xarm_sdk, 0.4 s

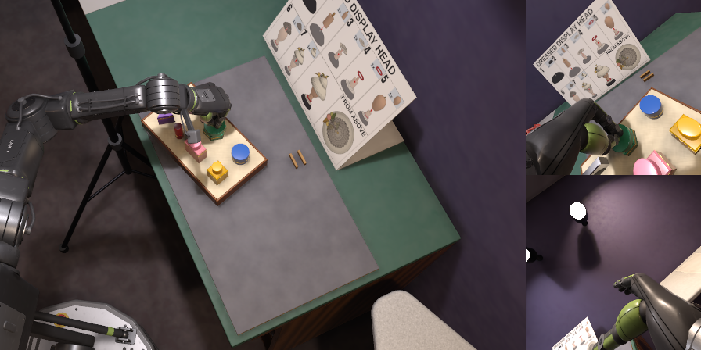R 403 -117 411, 19 98 -3, 95 -18 28, 96, tips 15 -12 123, 21 106 124, 4 106 125, -13 107 122, -28 104 102. L 368 597 94, 0 0 -100, -82 -58 0, 0, tips 13 -43 124, 23 -47 125, 6 -51 125, -10 -42 59, -21 -41 53. Base. Camera 511 -65 1486, -1 36 -93, 99 12 3
right.set_servo_cartesian([402.9, -117.4, 411.0, 96.9, -73.9, 162.3])
right.set_gripper_position(850)
right.move_thumb(14.9, -12.0, 123.1)
right.move_index(21.1, 105.6, 124.2)
right.move_middle(3.9, 106.3, 125.3)
right.move_ring(-12.5, 106.7, 121.6)
right.move_little(-28.1, 104.3, 102.2)
left.set_servo_cartesian([367.7, 597.0, 94.5, -179.9, 0.0, -54.9])
left.set_gripper_position(0)
left.move_thumb(13.2, -42.6, 123.5)
left.move_index(23.4, -47.1, 124.6)
left.move_middle(5.7, -51.5, 125.2)
left.move_ring(-9.8, -41.7, 58.8)
left.move_little(-21.4, -40.6, 53.1)
base.move(0.0, 0.0, 0.0)

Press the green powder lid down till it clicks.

right.set_servo_cartesian([402.6, -117.3, 410.9, 96.6, -73.9, 162.6])
left.set_servo_cartesian([367.0, 597.3, 90.7, -180.1, 0.0, -54.9])
left.move_thumb(16.2, -57.1, 117.4)
left.move_index(22.6, -43.6, 122.1)
left.move_middle(5.3, -44.0, 121.4)
left.move_ring(-9.8, -41.9, 58.7)
left.move_little(-21.1, -40.4, 53.0)
base.move(0.1, 0.1, 0.0)
